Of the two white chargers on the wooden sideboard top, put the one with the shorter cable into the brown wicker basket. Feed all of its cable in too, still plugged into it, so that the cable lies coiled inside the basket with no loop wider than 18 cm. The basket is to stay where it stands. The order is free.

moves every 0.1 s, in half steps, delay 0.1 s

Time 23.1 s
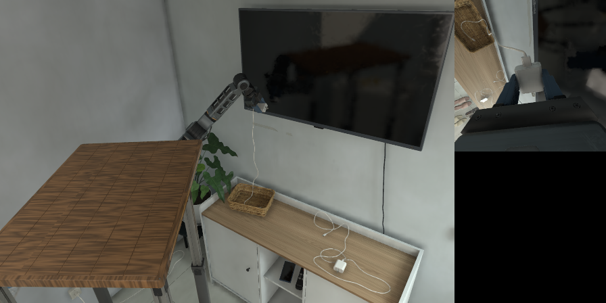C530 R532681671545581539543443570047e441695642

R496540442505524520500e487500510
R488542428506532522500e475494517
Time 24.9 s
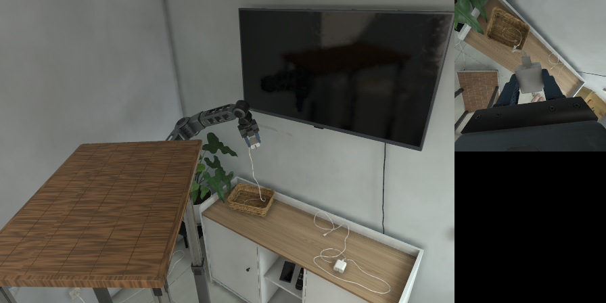C530 R517711629525594522595472515047e427691650

R500496500
hold
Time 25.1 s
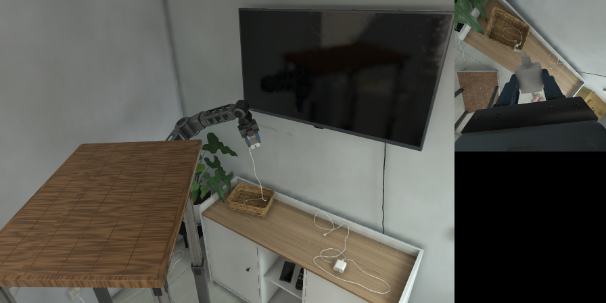C530 R517711629525594522595472515047e427691650

hold
R496496498
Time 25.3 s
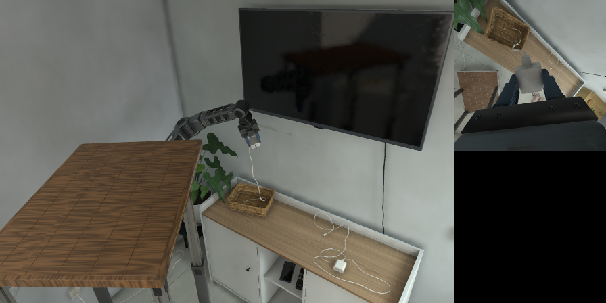C530 R517711629525594522595472515047e427691650

hold
hold
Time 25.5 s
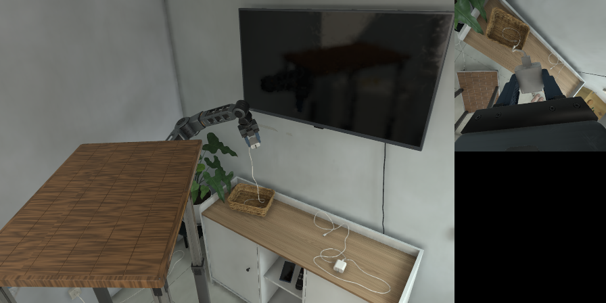C530 R517711629525594522595472515047e427691650

hold
hold
